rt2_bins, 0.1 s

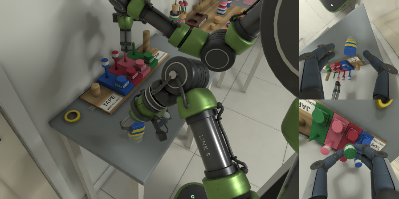R 616 -202 177, -1 2 -100, -55 84 2, 19, tips 0 -18 144, 12 19 146, -12 17 146. L 343 94 182, 20 -23 -95, 62 78 -6, 67, tips 0 43 145, 12 -42 146, -12 -41 147. Base. Camera 144 424 689, 34 -60 -72, -85 -52 3

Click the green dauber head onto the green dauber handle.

0 139 109 125 128 128 125 247 128 129 127 128 127 127 128 127 127 128 128 128 128 128 128 118 128 128 128 128 128 128 128 128 128 128 128 128
